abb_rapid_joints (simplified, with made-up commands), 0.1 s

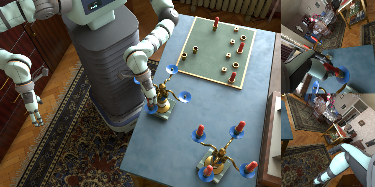R joints -29 90 31 125 84 -80 81, 360 -471 336, 0 0 -100, 90 -43 0, 81, tips 12 -8 104, 17 86 105, 4 87 105. L joints 70 6 -51 73 58 -107 97, 539 -84 274, 1 2 -100, -100 3 -1, 13, tips 12 -26 104, 19 -50 106, 6 -52 105. Torso joints 353. Base. Camera 986 -366 1258, -44 24 -87, 57 82 -6
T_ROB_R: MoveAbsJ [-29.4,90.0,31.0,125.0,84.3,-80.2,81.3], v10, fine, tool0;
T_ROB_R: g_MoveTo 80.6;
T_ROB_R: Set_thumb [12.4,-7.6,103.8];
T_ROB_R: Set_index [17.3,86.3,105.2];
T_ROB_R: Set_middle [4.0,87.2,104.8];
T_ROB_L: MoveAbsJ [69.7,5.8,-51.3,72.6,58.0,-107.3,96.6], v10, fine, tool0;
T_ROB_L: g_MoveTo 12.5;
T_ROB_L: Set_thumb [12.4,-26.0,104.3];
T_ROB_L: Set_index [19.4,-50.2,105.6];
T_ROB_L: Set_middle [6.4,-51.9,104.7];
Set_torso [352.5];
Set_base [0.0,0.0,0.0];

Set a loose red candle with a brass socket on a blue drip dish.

T_ROB_R: Set_thumb [12.4,-8.1,103.8];
T_ROB_R: Set_index [17.3,87.0,104.7];
T_ROB_R: Set_middle [3.9,87.0,104.8];
T_ROB_L: MoveAbsJ [69.6,5.6,-51.5,72.2,57.7,-106.9,96.5], v30, fine, tool0;
T_ROB_L: g_MoveTo 0.1;
T_ROB_L: Set_thumb [16.6,-54.5,91.5];
T_ROB_L: Set_index [17.4,-34.5,99.4];
T_ROB_L: Set_middle [4.9,-39.5,99.0];
Set_base [0.1,-0.1,0.0];
